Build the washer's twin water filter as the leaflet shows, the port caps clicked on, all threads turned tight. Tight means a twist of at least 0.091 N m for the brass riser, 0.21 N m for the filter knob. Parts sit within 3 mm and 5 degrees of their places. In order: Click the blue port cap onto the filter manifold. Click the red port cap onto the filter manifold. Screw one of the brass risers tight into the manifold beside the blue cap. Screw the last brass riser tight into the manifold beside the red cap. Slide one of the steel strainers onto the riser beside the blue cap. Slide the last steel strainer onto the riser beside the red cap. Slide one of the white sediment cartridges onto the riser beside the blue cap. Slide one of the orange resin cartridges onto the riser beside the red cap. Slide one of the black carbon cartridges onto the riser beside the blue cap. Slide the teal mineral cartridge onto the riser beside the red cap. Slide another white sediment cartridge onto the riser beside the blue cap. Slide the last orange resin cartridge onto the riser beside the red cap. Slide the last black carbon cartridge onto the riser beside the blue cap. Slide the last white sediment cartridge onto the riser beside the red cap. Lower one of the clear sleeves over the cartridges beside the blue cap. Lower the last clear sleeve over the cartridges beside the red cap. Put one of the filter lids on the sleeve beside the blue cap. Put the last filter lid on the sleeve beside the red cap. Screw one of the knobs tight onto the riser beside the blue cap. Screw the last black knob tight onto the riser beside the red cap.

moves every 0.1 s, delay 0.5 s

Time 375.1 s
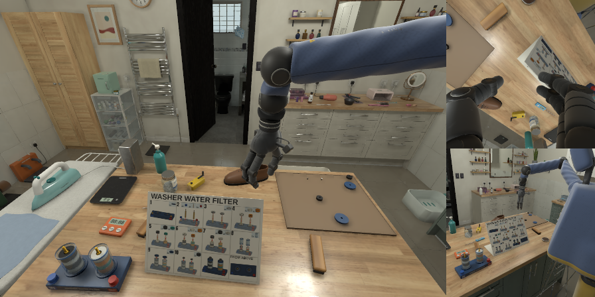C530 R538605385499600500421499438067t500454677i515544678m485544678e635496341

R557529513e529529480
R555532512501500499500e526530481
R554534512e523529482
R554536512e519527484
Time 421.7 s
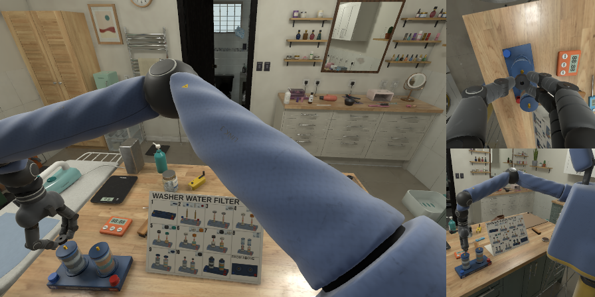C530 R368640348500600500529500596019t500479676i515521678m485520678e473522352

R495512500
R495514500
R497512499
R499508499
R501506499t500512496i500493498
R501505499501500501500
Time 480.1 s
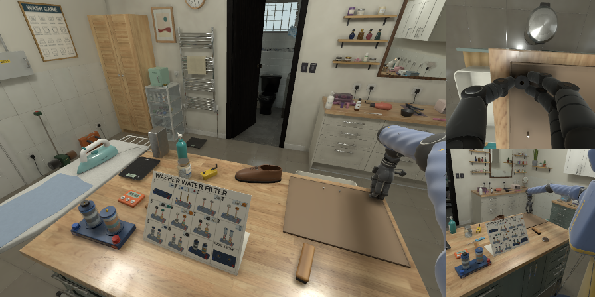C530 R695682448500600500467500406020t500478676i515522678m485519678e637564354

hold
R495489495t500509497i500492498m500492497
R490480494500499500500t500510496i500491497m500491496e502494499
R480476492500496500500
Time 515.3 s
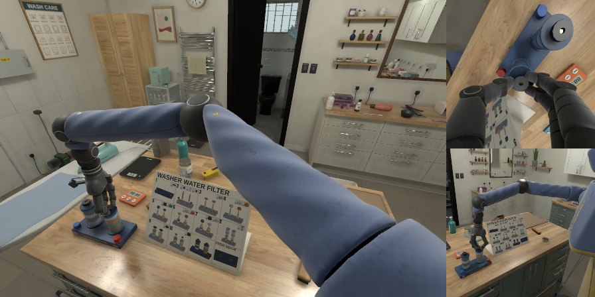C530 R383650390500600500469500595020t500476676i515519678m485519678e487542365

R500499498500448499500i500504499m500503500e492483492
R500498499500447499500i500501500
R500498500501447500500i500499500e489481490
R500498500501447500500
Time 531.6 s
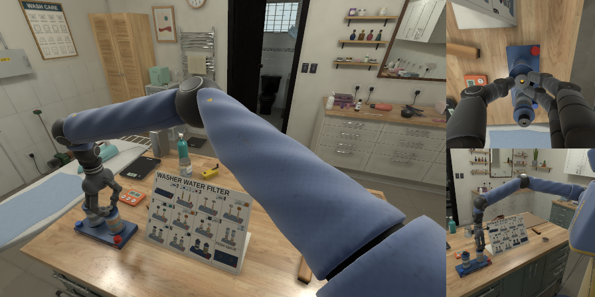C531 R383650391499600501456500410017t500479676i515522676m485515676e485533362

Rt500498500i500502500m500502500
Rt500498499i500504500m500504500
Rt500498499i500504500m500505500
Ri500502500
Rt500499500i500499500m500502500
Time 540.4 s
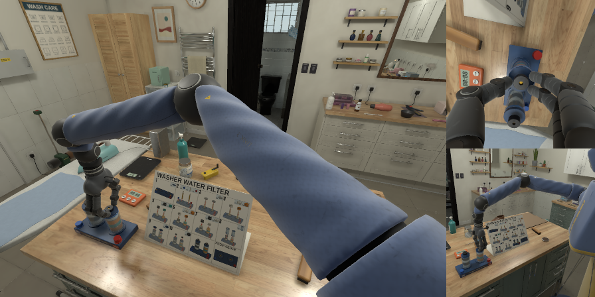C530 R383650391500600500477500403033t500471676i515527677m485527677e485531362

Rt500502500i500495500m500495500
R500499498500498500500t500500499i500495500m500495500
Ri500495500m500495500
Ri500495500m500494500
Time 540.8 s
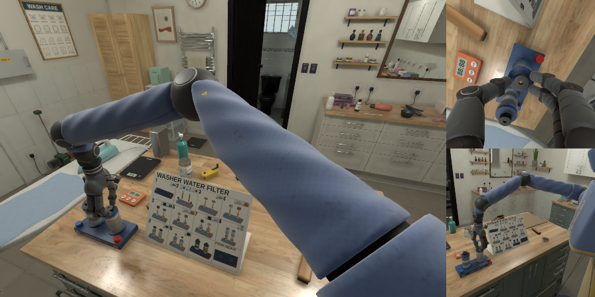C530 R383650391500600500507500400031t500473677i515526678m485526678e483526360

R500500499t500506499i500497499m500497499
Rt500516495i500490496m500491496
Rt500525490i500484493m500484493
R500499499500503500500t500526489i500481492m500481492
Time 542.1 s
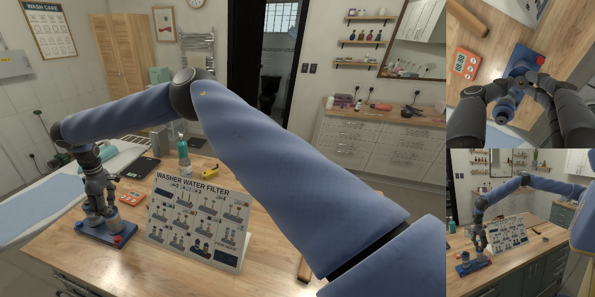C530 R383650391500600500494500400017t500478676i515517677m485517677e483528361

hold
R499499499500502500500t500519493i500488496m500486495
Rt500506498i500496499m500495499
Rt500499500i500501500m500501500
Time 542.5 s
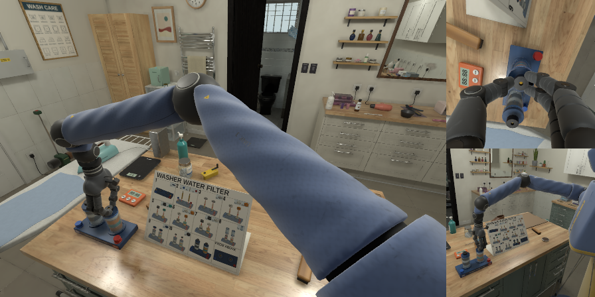C530 R383650391500600500477500403017t500478676i515517677m485518677e484531362

Rt500498500i500502500m500502500
Rt500497500i500503500m500503500
R499499499t500496500i500504500m500504500
Rt500494500i500509500m500509500
Rt500496500i500510500
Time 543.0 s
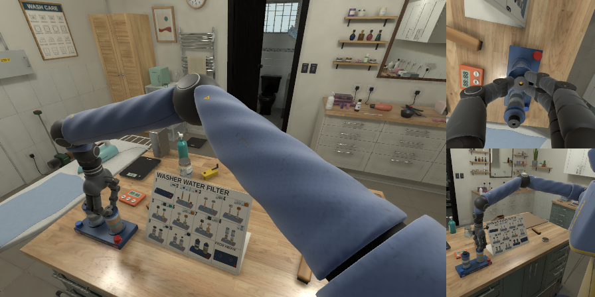C530 R383650391500600500476500403018t500477676i515517678m485519678e484531362

Rt500499500i500510500m500505500
Ri500504500m500502500
hold
R500499499500498500500i500498500
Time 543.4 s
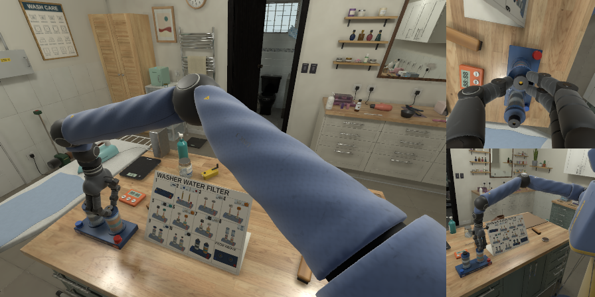C530 R383650391500600500475500403027t500472676i515521678m485522678e484531362

R500499499500495500500
R500498499500489500500e497496497
R500498499500483500500t500503500i500497500m500497500
R499498499501480500500t500504500i500496500m500496500
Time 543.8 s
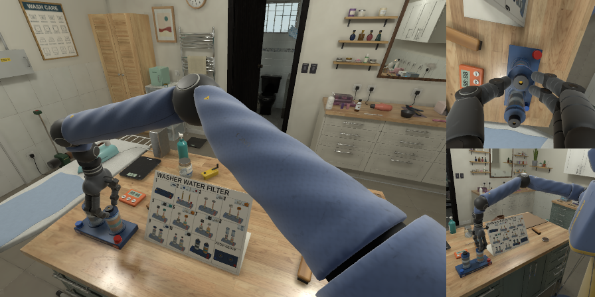C530 R383650391500600500475500403037t500470676i515531678m485529678e484531362

R499498499501481500500t500504500
R500498499500488500500t500504500i500496500m500496500
Rt500504500i500496500m500496500
R500500499t500499500m500496500
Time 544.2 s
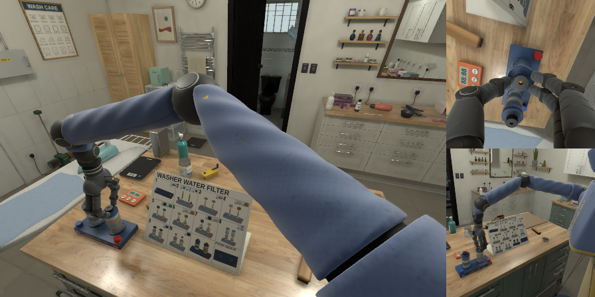C530 R383650391500600500487500401036t500470676i515529678m485529678e483529361

Ri500496500m500496500
Ri500501500m500496500
Rm500496500
Rm500499500
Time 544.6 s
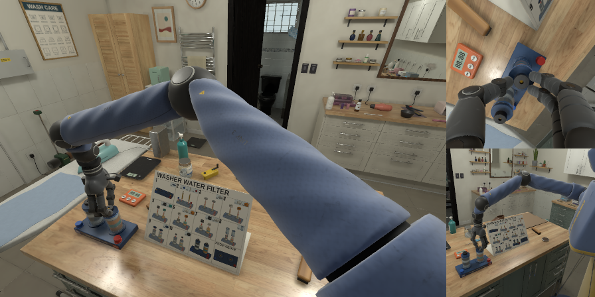C530 R383650391500600500510500400027t500475676i515524678m485524678e482527360

Rt500508497i500493498m500495498
R501499499500504500500t500515495i500488497m500490496
R501499499500509500500t500512496i500490497m500491497
R501499499500514500500t500512496i500491497m500492497
R501499499500518500500t500514495i500489497m500491497
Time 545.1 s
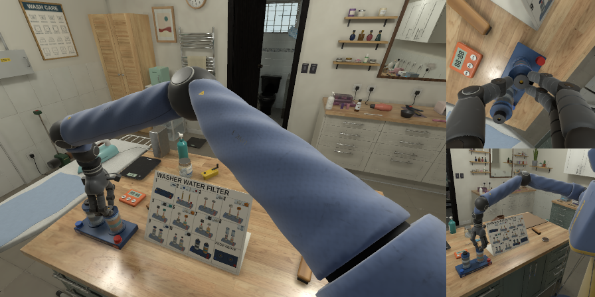C530 R383650391500600500510500400025t500474676i515524678m485519678e482527360

R501499498500519500500t500516494i500487496m500489496
R500498499500519500500t500518493i500486495m500487495
R500499499500516500500t500521491i500485494m500484493e498506500
R499499499500512500500t500522491m500483493
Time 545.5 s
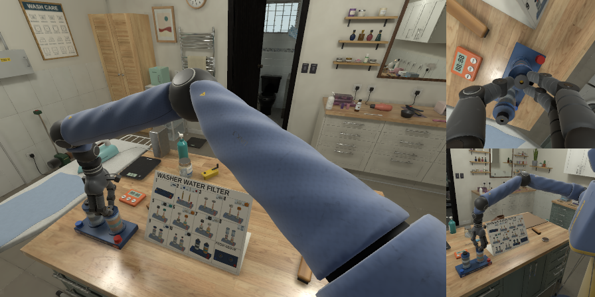C530 R383650391500600500497500400019t500477675i515521677m485517677e483529361

R499498499500507500500i500485494
hold
hold
Rt500516493i500488495m500487495
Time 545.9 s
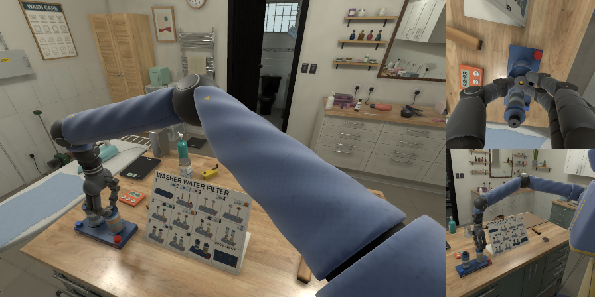C530 R383650391500600500471500404017t500478675i515519677m485517677e484531362

Rt500506498i500496499m500495499
Rt500499500i500501500m500501500
Rt500498500i500502500m500502500
Rt500497500i500503500m500503500
Rt500496500i500504500m500504500
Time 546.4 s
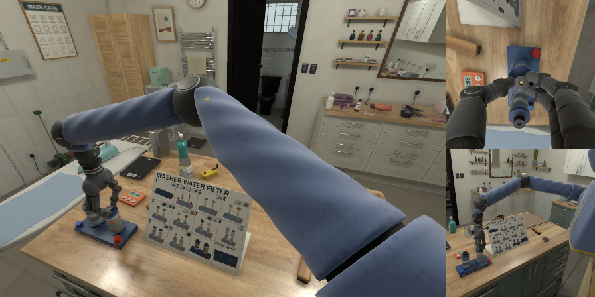C530 R383650391500600500465500406017t500478675i515519677m485517677e484532362

Rt500495500i500506500m500508500
Rt500497501i500506501
Rm500505501
Rt500499501i500502501
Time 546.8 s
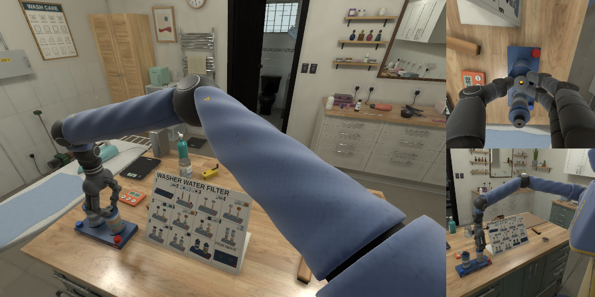C530 R383650391500600500465500406022t500475676i515522677m485519677e484532362

Ri500501500
R500499498501498500500
R500500498501496500500
R500499499500490500500m500501500
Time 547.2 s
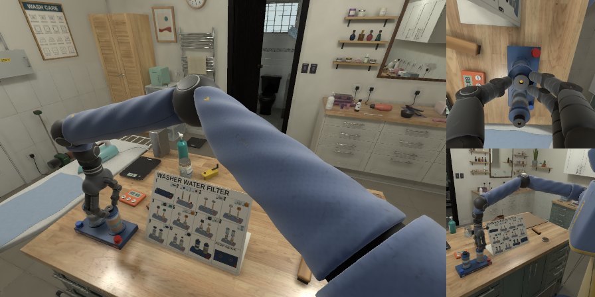C530 R383650391500600500465500406034t500471676i515528678m485527677e484532362

R501499499500484500500t500505500i500496500m500496500
R501499499500481500500m500495500
R500498499500482500500t500505500i500496500m500499500
R500498500501489500500t500501500i500496501m500500499
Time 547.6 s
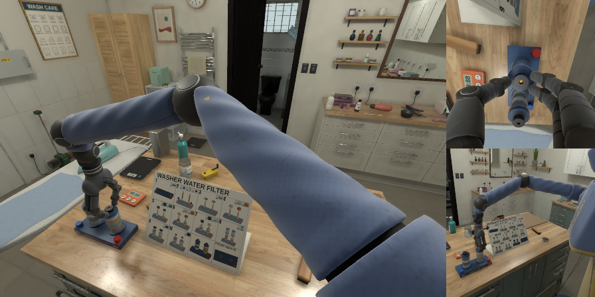C530 R383650391500600501468500405035t500470677i515528678m485527678e484531362

Ri500496500
R500499499500500500500i500495500
R500500498t500501499i500499499
Rt500509497i500494498m500495499
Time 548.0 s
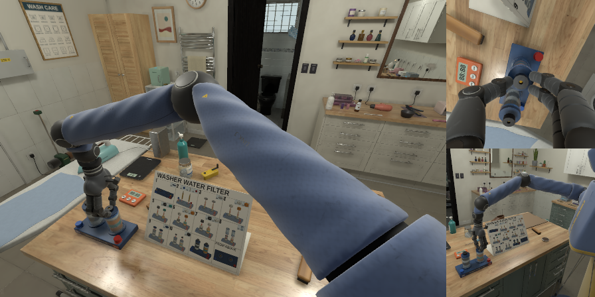C530 R383650391500600500494500400029t500474677i515525678m485527679e483529361

Rt500514495i500491497m500490498
Rt500515495i500489497m500489497
R500499498500501500500t500512496i500490497m500494498
R500499498500504500500t500514495i500487496m500495498
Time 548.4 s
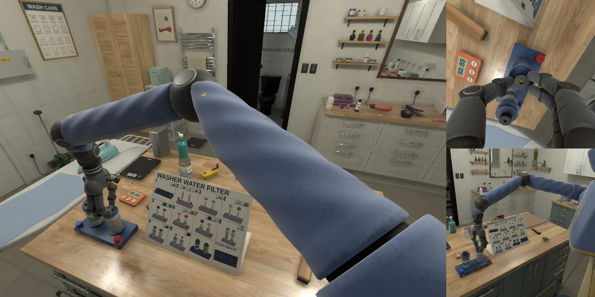C530 R383650391500600500497500400027t500474677i515522678m485527678e483528361

R500499498500509500500t500517494i500486495m500493498
R501499498500514500500t500519492i500484494m500492497
R500499498500517500500t500521491i500482493m500491497
R500499498500519500500t500523490i500480493m500489496
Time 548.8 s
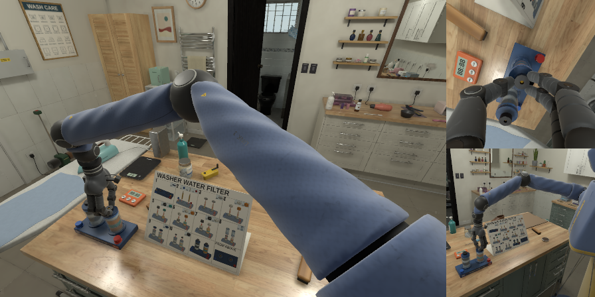C530 R383650391500600500496500400021t500477676i515521678m485520676e483528361

R500499498500519500500i500481493
R499499498500516500500m500488496
R498499498500513500500i500483493
hold
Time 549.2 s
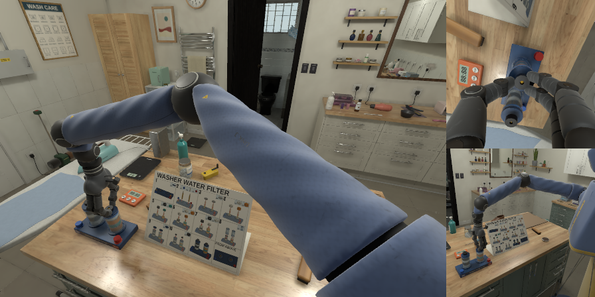C530 R383650391500600500477500403018t500479675i515520677m485519676e484531361

hold
hold
Rt500511496i500492497m500493498
Rt500501500i500499500m500499500
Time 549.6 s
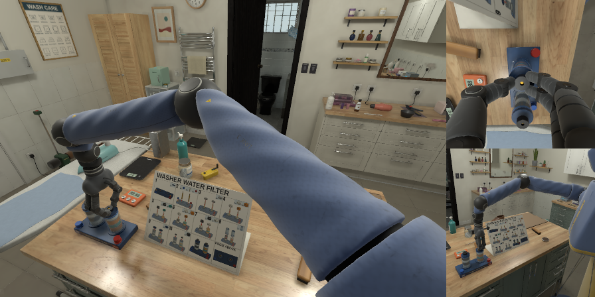C530 R383650391500600500456500410017t500479675i515518677m485520676e484534363

Rt500499500i500501500m500501500
Rt500498500i500503500m500503500
R498499499t500497500i500504500m500504500
Rt500496500i500507500m500506501
Rt500495500i500508500m500504501
Ri500508501m500503501
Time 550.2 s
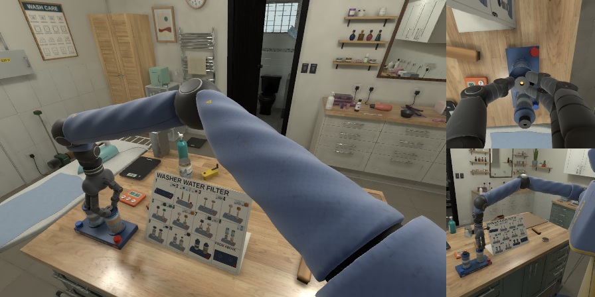C530 R383650391500600500454500411020t500478676i515519677m485520676e484534363

Ri500506501m500502501
Rm500502501
Ri500503501
R500499499500498500500i500500501
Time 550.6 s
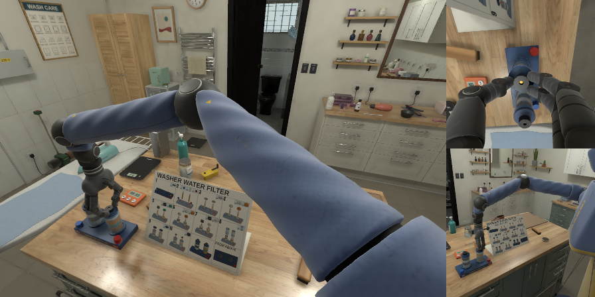C530 R383650391500600500454500411029t500473676i515524677m485525677e484534362

R500499498500492500500i500498500
R500499498501484500500i500497500m500502501e495494496
R500498499501479500500t500504500i500494499m500496500
R500498499500477500500i500499499
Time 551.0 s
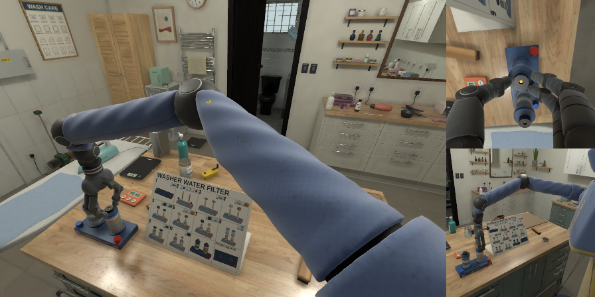C530 R383650391500600500454500411036t500470676i515531678m485527678e484534363

R500499499500482500500m500495500
R500499499t500504501i500501500m500495500
R500498498500498500500m500495500
R500499498t500499500m500495500
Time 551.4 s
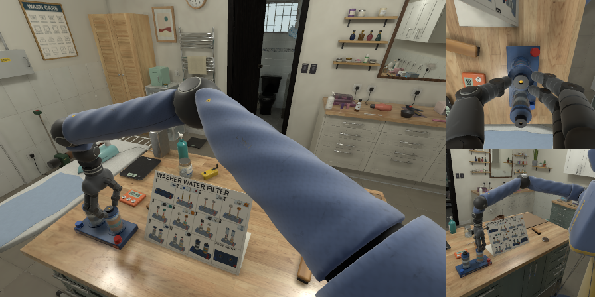C530 R383650391500600500469500405036t500471676i515531679m485528678e484531361

R500500498m500495500
Rt500507498i500496499m500497499
Rt500519494i500489497m500491496
Rt500527489i500482494m500484493
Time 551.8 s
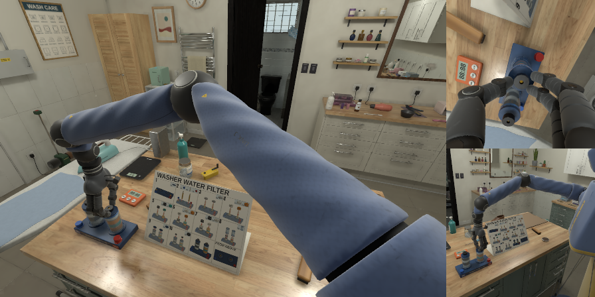C530 R383650391500600500489500401028t500475677i515529678m485522678e483529361

R500499498500503500500t500526488i500484494m500482492
R500499497500507500500t500525489i500485496m500481493
R501499497500511500500i500485495m500482493
R501499497500516500500m500483493
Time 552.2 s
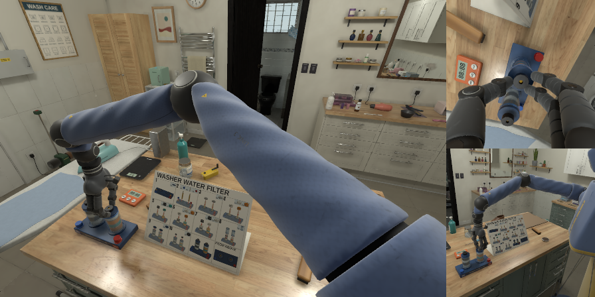C530 R383650391500600500490500401025t500475677i515527678m485519678e483529361

R501499497500519500500
R500499497500520500500
R500499497500518500500
R499499497500515500500i500488496m500482493
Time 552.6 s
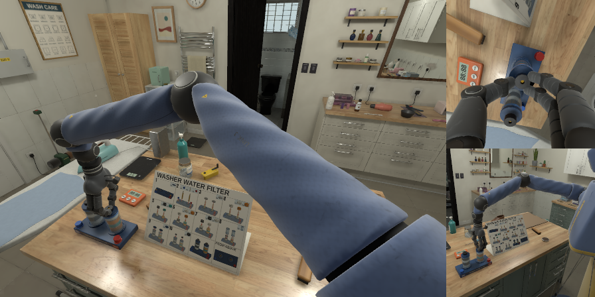C531 R383650391500600500483500401018t500479676i515522676m485516677e484530361

R498499498500510500500
R498499498500505500500
hold
hold
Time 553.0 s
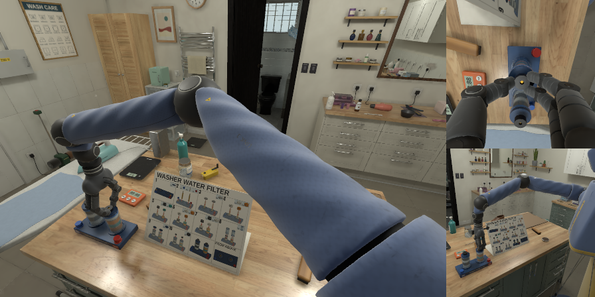C530 R383650391500600501455500411017t500479676i515520676m485518677e484533363

Rt500513495i500495498m500490496
Rt500499500i500499500m500499500
Rt500499500i500502500m500501500
Rt500498500i500503500m500503500
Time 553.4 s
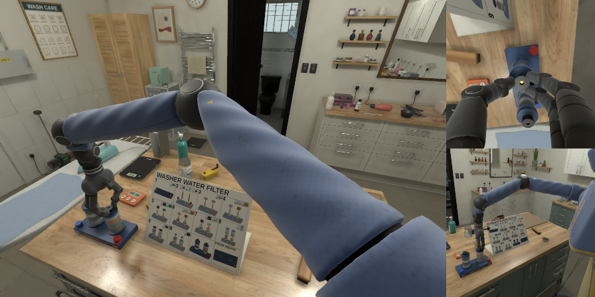C530 R383650391500600501449500414017t500479676i515520676m485518677e485534363

Rt500498500i500504500m500504500
Rt500496499i500506500m500508500
Rt500495500i500507501
Ri500504501m500507500
Ri500501502m500505501
Ri500499501m500504501
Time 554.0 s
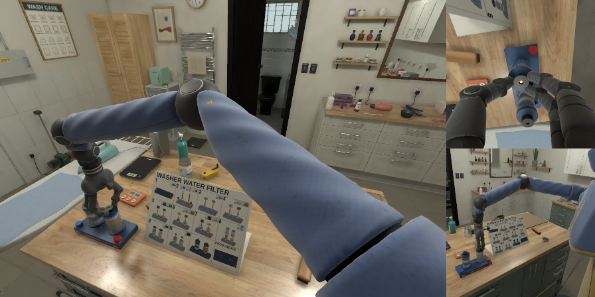C530 R383650391500600501448500415023t500475676i515523676m485520677e484535363

R501499499500499500500m500503501
R501499499500498500500m500501500
R500498499500493500500m500499500e495498497
R500498498500485500500i500499500
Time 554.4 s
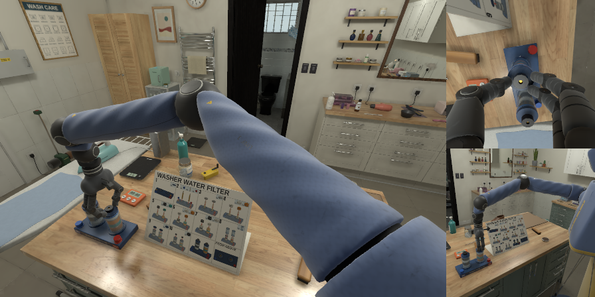C530 R383650391500600501447500415035t500471676i515529677m485527677e485535363

R500498498500480500500t500504500i500499500m500495500
R500498498500479500500m500495500
R500498499500484500500t500504501i500499500m500495500
R500498499500492500500t500501501m500500499
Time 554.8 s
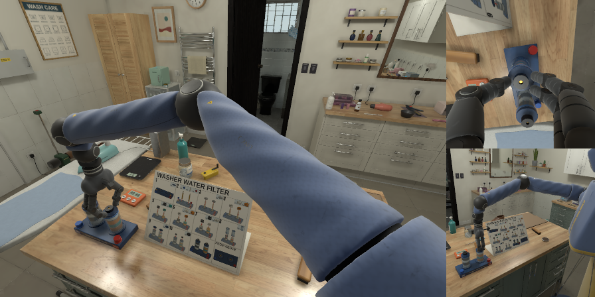C530 R383650391500600500450500414037t500470676i515529678m485530678e484534363

R500499499t500505498i500495498m500496498
Rt500514495i500488497m500490497
R500500498t500522490i500482494m500483494
Rt500523490i500484495m500484495
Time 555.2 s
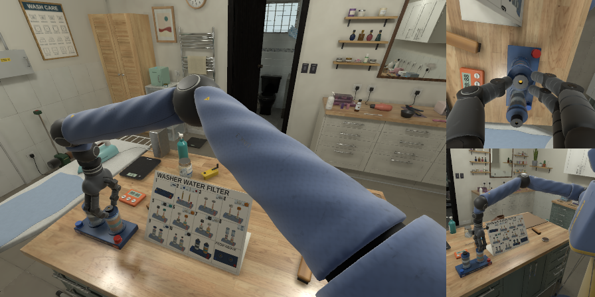C530 R383650391500600500476500403032t500473676i515529678m485526678e484531362

Rt500524490i500483495m500486496
hold
R500498497500503500500m500488496
R500499497500507500500
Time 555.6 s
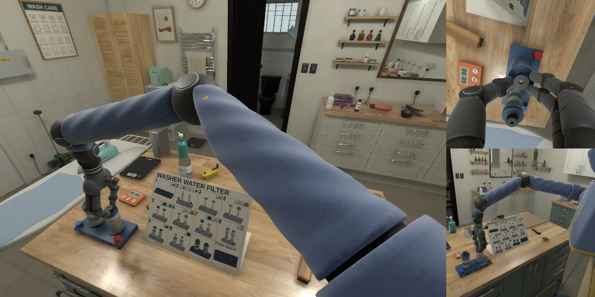C530 R383650391500600500480500402021t500477676i515522677m485520676e483531361

R500499497500512500500i500484494
R500499497500516500500
R500499497500518500500e498507500
R500499497500520500500
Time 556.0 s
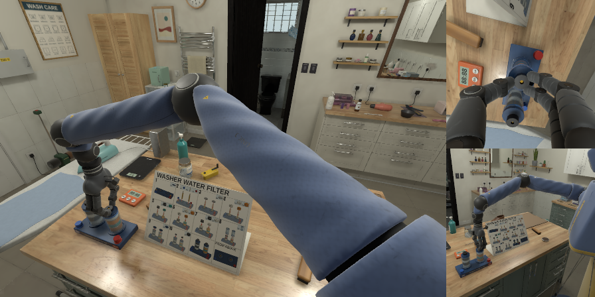C530 R383650391500600500479500402018t500478675i515521677m485516676e484531361

R499499497500518500500
R498499498500515500500i500487495m500486495
R498499498500510500500
hold
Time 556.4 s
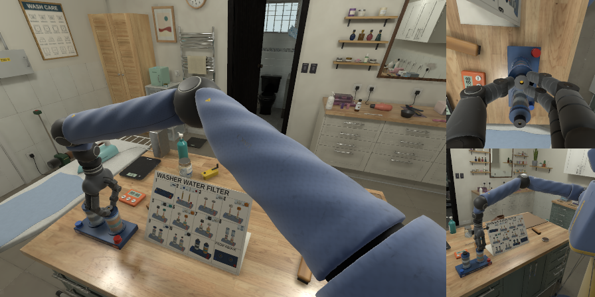C530 R383650391500600500458500409017t500478675i515520676m485517676e484533362

hold
R498499498500502500500t500517493i500491497m500488496
Rt500506498i500497499m500496499
Rt500499500i500501500m500501500
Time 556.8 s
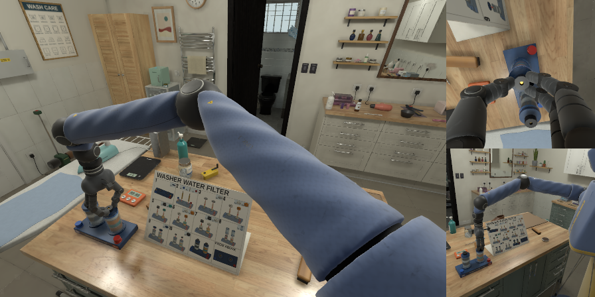C530 R383650391500600500441500420017t500479675i515519676m485519677e485535363

Rt500498500i500502500m500502500
Rt500497500i500503500m500503500
Rt500497500i500504500m500504500
hold
Ri500503500
Rt500499500m500503500
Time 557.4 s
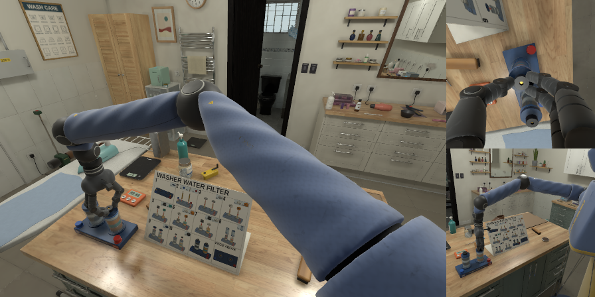C530 R383650391500600500440500420022t500476676i515520677m485520677e485535363

Rt500498500i500503501m500503501
Rm500503501
R500499499500499500500t500498501i500503501m500503501
R500499499500496500500
